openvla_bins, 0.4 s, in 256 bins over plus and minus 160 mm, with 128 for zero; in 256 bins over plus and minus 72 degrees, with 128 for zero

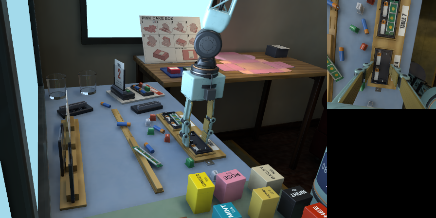R 115 103 1016, -6 91 41, 93 -10 36, 62. Base. Camera 1402, 7 -91 -41

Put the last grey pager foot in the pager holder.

128 130 129 128 128 128 112 128 128 128
